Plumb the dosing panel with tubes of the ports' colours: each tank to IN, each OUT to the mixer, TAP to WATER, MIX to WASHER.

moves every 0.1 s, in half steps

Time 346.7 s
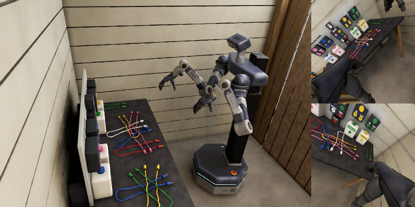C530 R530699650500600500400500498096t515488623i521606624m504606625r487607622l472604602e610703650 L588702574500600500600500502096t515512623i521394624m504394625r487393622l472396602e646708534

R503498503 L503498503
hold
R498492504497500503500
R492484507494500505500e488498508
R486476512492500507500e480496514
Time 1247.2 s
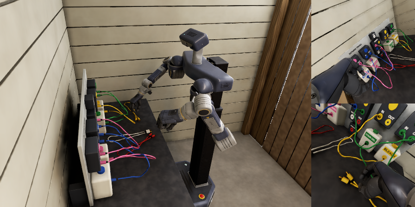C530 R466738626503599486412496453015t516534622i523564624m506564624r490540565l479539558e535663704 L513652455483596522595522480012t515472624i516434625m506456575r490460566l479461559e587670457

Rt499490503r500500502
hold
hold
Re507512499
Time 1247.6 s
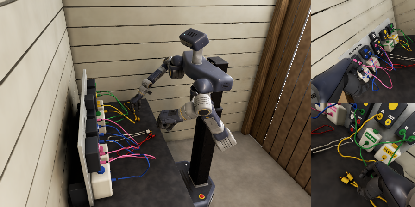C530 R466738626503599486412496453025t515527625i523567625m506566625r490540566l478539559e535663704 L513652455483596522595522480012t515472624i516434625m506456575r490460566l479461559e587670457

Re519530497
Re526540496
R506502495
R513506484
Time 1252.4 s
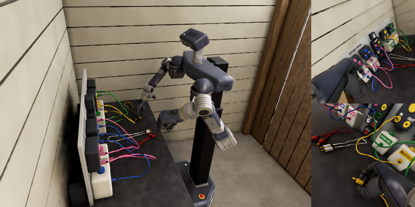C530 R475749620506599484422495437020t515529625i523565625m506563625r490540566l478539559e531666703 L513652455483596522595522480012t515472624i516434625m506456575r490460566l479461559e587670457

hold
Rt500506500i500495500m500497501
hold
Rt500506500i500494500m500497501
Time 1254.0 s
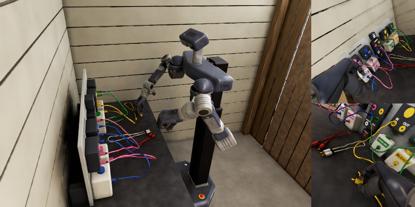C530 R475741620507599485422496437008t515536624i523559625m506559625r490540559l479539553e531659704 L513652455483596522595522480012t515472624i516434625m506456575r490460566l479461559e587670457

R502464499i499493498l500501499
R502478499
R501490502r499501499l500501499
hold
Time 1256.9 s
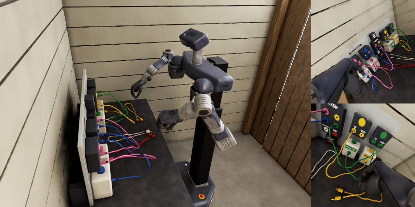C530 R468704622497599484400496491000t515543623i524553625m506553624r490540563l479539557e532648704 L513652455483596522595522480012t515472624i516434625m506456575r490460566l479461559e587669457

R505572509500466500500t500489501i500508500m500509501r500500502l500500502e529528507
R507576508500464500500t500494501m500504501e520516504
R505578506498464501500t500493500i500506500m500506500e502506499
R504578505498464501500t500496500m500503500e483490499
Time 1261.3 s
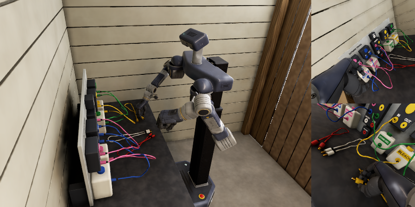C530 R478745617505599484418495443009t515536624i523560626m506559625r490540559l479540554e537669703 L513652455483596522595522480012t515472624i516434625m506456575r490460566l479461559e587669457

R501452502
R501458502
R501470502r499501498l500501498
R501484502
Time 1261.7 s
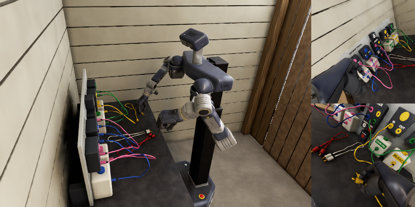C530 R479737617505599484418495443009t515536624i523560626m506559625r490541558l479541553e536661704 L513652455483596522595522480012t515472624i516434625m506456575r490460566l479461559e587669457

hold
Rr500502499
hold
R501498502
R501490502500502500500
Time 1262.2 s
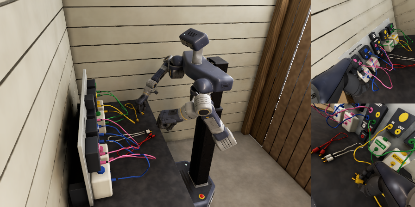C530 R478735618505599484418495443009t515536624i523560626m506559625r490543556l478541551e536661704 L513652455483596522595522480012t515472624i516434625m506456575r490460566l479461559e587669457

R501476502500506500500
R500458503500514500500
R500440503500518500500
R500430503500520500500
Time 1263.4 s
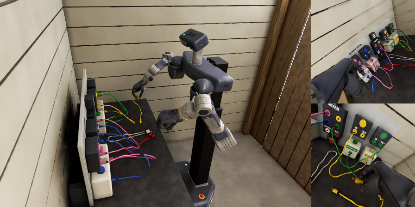C530 R471701620496599484400496496009t515536624i523560625m506559625r490543556l478541551e530652704 L513652455483596522595522480012t515472624i516434625m506456575r490460566l479461559e586670456

R475462508501536502500
R474464506501536502500
R473466502500536500500
R472474495500536500500e422464464
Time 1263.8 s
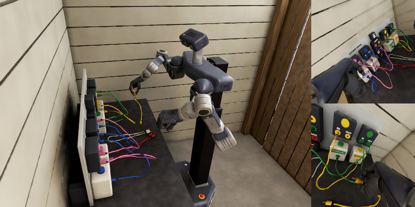C530 R465695621492599485402495520009t515536624i523560625m506559625r490543556l478541551e517647700 L513652455483596522595522480012t515472624i516434625m506456575r490460566l479461559e587670457

R471480488500536500500e417462455
R470486483500538500500
R467488480500538500500
R469488479500536500500e424494439
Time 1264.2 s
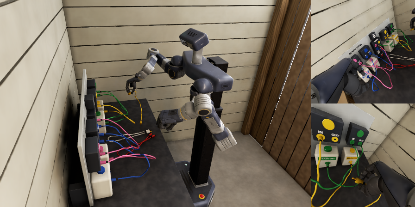C530 R457691617488599488413496550009t515536624i523560625m506559625r490543556l478541551e499640689 L513652455483596522595522480012t515472624i516434625m506456575r490460566l479461559e587670457

R469488479500536500500e431500438
R469486482500534500500
R469478482500532500500
R468464478496530498500e459500449
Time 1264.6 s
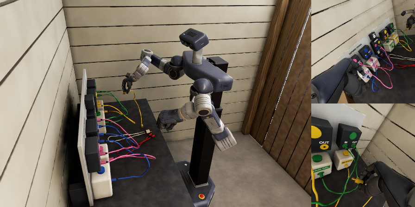C530 R450687612486599491429496570009t515536624i523560625m506559625r490543556l478541551e486639676 L513652455483596522595522480012t515472624i516434625m506456575r490460566l479461559e587669457

R464454473490528495500e466496451
R453458464485526492500e472482452
R443466452479526491500e476472450
R438488443477526491500e476474444
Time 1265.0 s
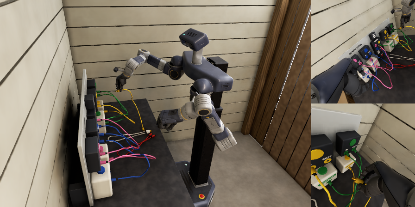C530 R440679604489598483443508582009t515536624i523560625m506559625r490543556l478541551e479636665 L513652455483596522595522480012t515472624i516434625m506456575r490460566l479461559e587670457

R435508442476526494500e476486444
R440528451476526497500e475514453
R449542462475526495500e479532466
R463552479473526497500
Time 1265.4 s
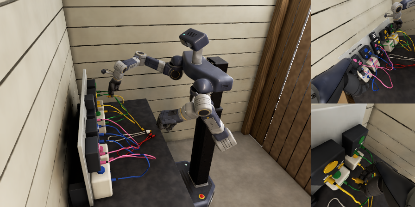C530 R427684592489594468461526588009t515536624i523560625m506559625r490543556l478541551e474638655 L513652455483596522595522480012t515472624i516434625m506456575r490460566l479461559e587670457

R474554494475526498500
R481548508479524500500
R485540516482520500500
R482524513487514500500
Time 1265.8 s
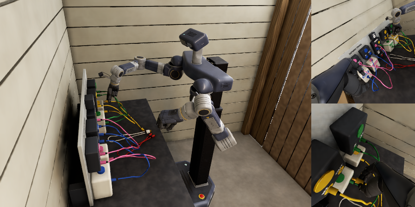C530 R421696592483587454479542588009t515536624i523560625m506559625r490543556l478541551e474647657 L513652455483596522595522480012t515472624i516434625m506456575r490460566l479461559e587670457

R479510510493508501500
R484500503
R489496499
hold
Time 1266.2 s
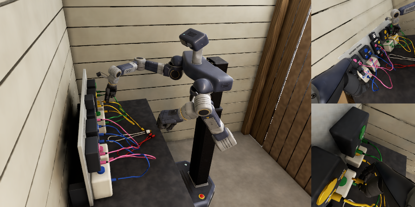C530 R417696592482586453480544588009t515536624i523560625m506559625r490543556l478541551e473649657 L513652455483596522595522480012t515472624i516434625m506456575r490460566l479461559e587670457

hold
hold
hold
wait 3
R493498501499500498500
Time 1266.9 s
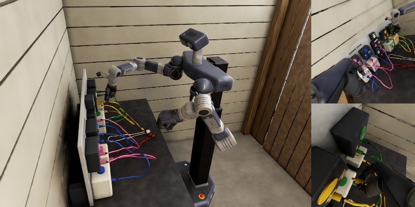C530 R417696592482586453480544588009t515536624i523560625m506559625r490543556l478541551e473649657 L513652455483596522595522480012t515472624i516434625m506456575r490460566l479461559e587670457

R486498499499500496500
R478498495502500493500
R474498494503500492500e489490462
R476498497e492490472
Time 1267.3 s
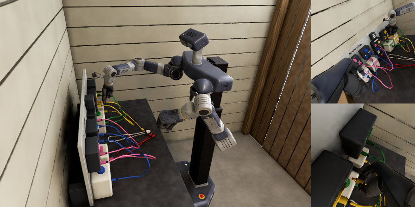C530 R411696591486588454483543588009t515536624i523560625m506559625r490543556l478541551e472648651 L513652455483596522595522480012t515472624i516434625m506456575r490460566l479461559e587670457

R482496497500500497500
R486494499500502497500
R489494499502502496500
R492490499503500495500
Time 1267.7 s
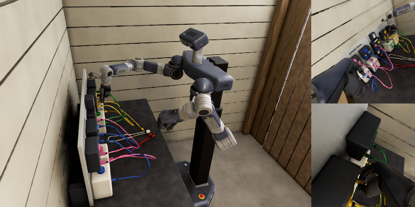C530 R409695590488588455484543589009t515536624i523560625m506559625r490543556l478541551e470647647 L513652455483596522595522480012t515472624i516434625m506456575r490460566l479461559e587669457

R493490498503500495500
hold
hold
hold
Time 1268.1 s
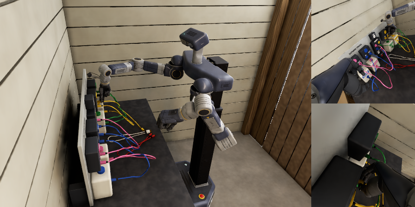C530 R408694590491590456486542590009t515536624i523560626m506559625r490543556l478541551e470646644 L513652455483596522595522480012t515472624i516434625m506456575r490460566l479461559e587669457

R492496499t503523490i498487495m500489494
R487496498t503525489i498486495m500488494
R486498496t504526489m500487494
R486498496
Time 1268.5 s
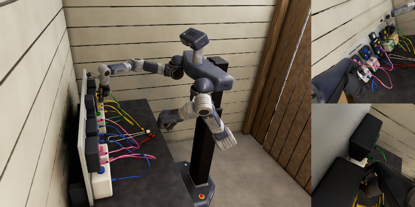C530 R407694590491590457486542590008t514537624i523560626m506559625r490543556l478541551e470646643 L513652455483596522595522480012t515472624i516434625m506456575r490460566l479461559e587669457

hold
hold
R488498495
hold
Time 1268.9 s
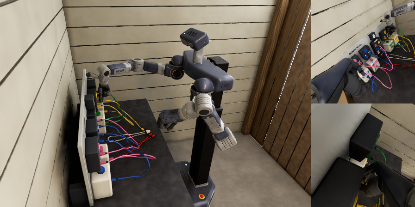C530 R407694590492590457486542590008t514537624i523560626m506560625r490543556l478541551e470646642 L513651455483596522595522479012t515472624i516434625m506456575r490460566l479461559e587669457

hold
R497498500498500501500t505527488i498485494m499485493
R504498505t505528487i498484494
R505500503t503520492i498489496m499490495r500499502l500500501
Rt501505498i499497499m500498498r500498506l501498505
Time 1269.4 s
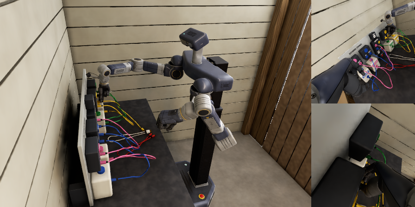C530 R407695590492590457486542590008t514537624i524560626m506560625r490543556l478541551e470646643 L513652455483596522595522480012t515472624i516434625m506456575r490460566l479461559e587669457

Rt501494501i500503500m500504500r500499506
Rt501492501i500504500m500504500r500498508l501498507
Rt501492500m500504500r500499505
Rt500496500r500499503l500500503
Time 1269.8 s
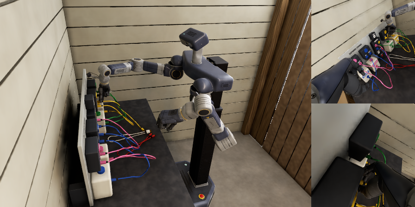C530 R408694590491590456486542590019t515530625i524564626m506564625r490540565l479539558e470646644 L513652455483596522595522480012t515472624i516434625m506456575r490460566l479461559e587669457

Rt500499500m500501500r500500501
Rt500501500r500500501
R510500505500502503500m500499500
R521502506500506506500i500499500m500501500
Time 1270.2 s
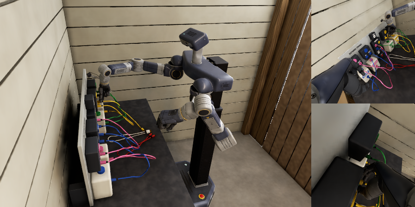C530 R408694590490590456486542590021t515529624i524564626m506565625r490540566l479539559e470646645 L513652455483596522595522480012t515472624i516434625m506456575r490460566l479461559e587669457

R528504505499510511500t500507498i500496499m500498499r500500499
R529504507499510514500t500502500i500498500m500498500r499500500e508502530
R520504504499506508500t500508498i500496499m500496499r500500499l500500499e506500519
R507502502500504503500t501516494i499492497m500492497r500500497l500500498e500500500
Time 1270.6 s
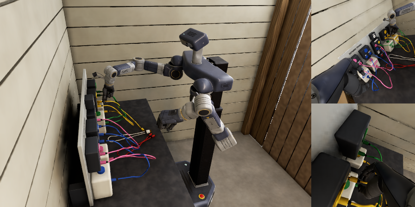C530 R413695591481588457488542590015t515533624i524562625m506563625r490540566l479539559e471647650 L513652455483596522595522480012t515472624i516434625m506456575r490460566l479461559e587669457

Rt500498501i500501500m500500501r500500501l500500501e500498497
Rr500500501l500500501
R501498502t499490503i501505502m500503502r500500502
Rt500500501i500498500m500497500
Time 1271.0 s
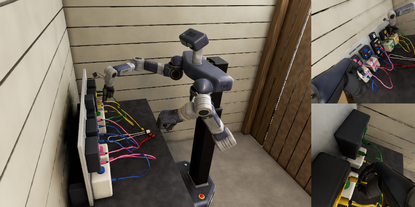C530 R413696590480588457489541590015t515532624i524562625m506562625r490540566l478539560e471647650 L513652455483596522595522480012t515472624i516434625m506456575r490460566l479461559e587669457

Rt500505500i500495500m500495500
Rm500495500
Rt500505500i500496500m500495500
Rt500505500i500495500m500494499
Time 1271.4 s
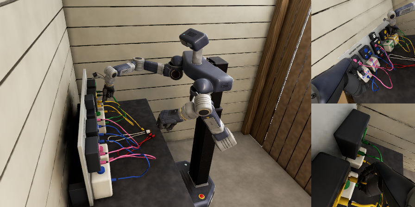C530 R413696591480588457489541590006t515537624i524557625m506558626r490540566l478539560e471647650 L513652455483596522595522480012t515472624i516434625m506456575r490460566l479461559e587670457

Ri500495500m500494499
Rt500506500i500500499m500493499
Rt500508500i500501500m500493499
Rt500508497i499495498m499495497
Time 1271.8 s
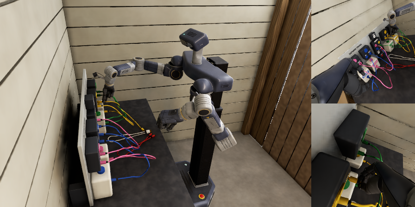C530 R413696591480588457489541590004t516538626i524556625m507556627r490540566l478539560e471647650 L513652455483596522595522480012t515472624i516434625m506456575r490460566l479461559e587670457

Rt501520492i498488497m499488494r500500498l501500498
Rt503531485i496482494m498482490r500500497
Rt504536482i496482493m498481489l501500497
Rr500500497
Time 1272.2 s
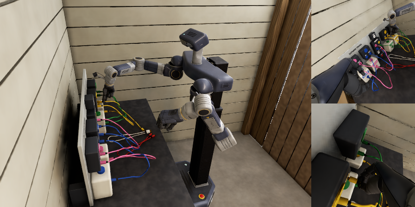C530 R413696591480588457489541590002t516537626i525553626m508555627r490540564l479539557e471647650 L513652455483596522595522480012t515472624i516434625m506456575r490460566l479461559e587670457

Rt502531486i496487494m497484491r500500497l501500497
Rt502529487i492489495m497485492
Rt502530487i492488495r500500497l500500498
Rt501525490i494488495m496487494l500501498
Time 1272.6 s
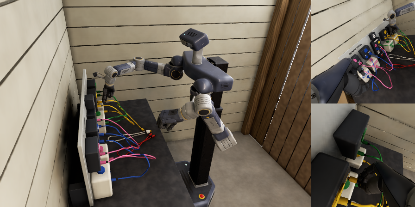C530 R413695591480588457490542590000t516539625i526555626m508554626r490540561l479539555e471647650 L513652455483596522595522480012t515472624i516434625m506456575r490460566l479461559e587669457

Rt502519493i496489496m498490496r500501498
Rt501513496i497492497m499492497r500502500l500501500
Rt501511497i498493498m500493498l500500501
R497502500r499500502l500500502
R490502498r499500503l500500502
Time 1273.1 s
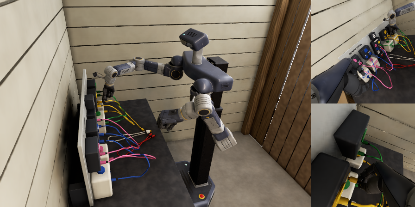C530 R413695591480588457489541590001t515538626i525554626m506555626r490541559l479540554e471647650 L513652455483596522595522480012t515472624i516434625m506456575r490460566l479461559e587670457

R480502496l500500502
R469502495m500493497r500500502
R464502492
R460500490498500504500t503514496
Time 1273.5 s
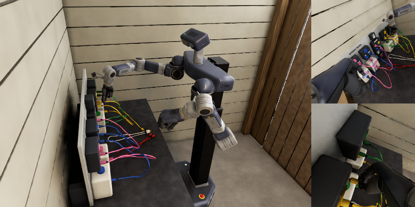C530 R411696591482589458490541591002t512537626i524553626m507556628r490541562l478540556e471647647 L514651455482596522595522479012t515472624i516434625m506456575r490460566l479461559e586669457

R460502490t504516495i499494497m499491495
R463502487t505517495i499493497m499490495
Ri499491497r500500499
Rt512517496m499489495
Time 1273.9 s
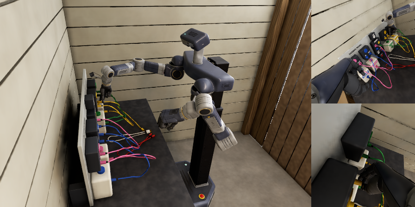C530 R408695591481589458490541591003t502539624i525556626m507556627r490541563l478540556e470647645 L514651455482596522595522480012t515472624i516434625m506456575r490460566l479461559e587669457

Rt515518495i497489496
R490500495
R499500498t514521494i496487495m499488494r500500499l501500499
R507498502498500501500
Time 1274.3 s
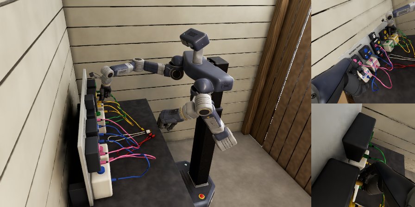C530 R408696590480588457490541590003t503538624i525556627m506556627r490541562l478540556e470647646 L513652455483596522595522480012t515472624i516434625m506456575r490460566l479461559e586669457

R508498503499500498500t513514497i498492497m500492496r500500501l501500500
Rt512501499i499501498m501501497r500500502l500500502
Rt512493500i500508499m500508498r500499505
Rt511491500i500507499m500508498r500499503
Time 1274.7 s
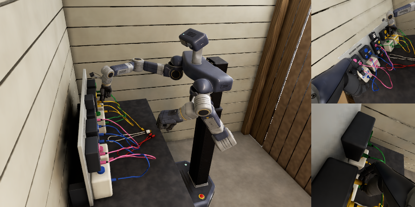C530 R409696590481588457490542590008t508536624i524559626m507558625r490541564l479540557e470647647 L513652455483596522595522480012t515472624i516434625m506456575r490460566l479461559e587670457

Rt509491500i499507499m500507500r500500502l500500502
Rt505495500i499502500r500500501
Rt500499500m500500501
Rt499501500l500499501
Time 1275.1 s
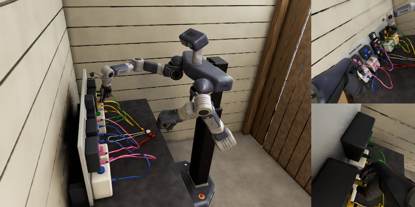C530 R408696590481588457490542590022t517528624i524565625m506565625r490540566l478540559e471647647 L513652455483596522595522480012t515472624i516434625m506456575r490460566l479461559e587670457

R510498502t498502500m500499500
R517498504t499502501i500498500m500499500
R522500505500500503500t500507499i500496499m500496498r500500499l501500499
R524500503t500502500i500499500m500499500r500501500l501500500
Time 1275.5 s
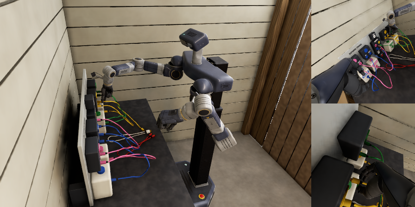C530 R411695591480588457490542590017t515531625i523563625m506563625r490540566l478539559e471648649 L513652455483596522595522480012t515472624i516434625m506456575r490460566l479461559e587670457

R515500503
R504502502
hold
hold
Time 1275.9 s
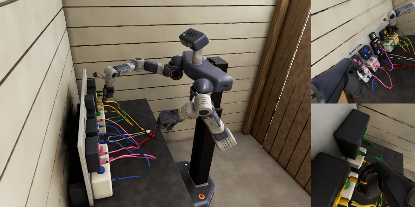C530 R413696591480588457490542590016t515532624i523563626m506563625r490541566l479539560e471648650 L513652455483596522595522480012t515472624i516434625m506456575r490460566l479461559e587670457

Rr500499500
Rt500504500i500495500m500495500
hold
Rt500504500i500494500m500494500
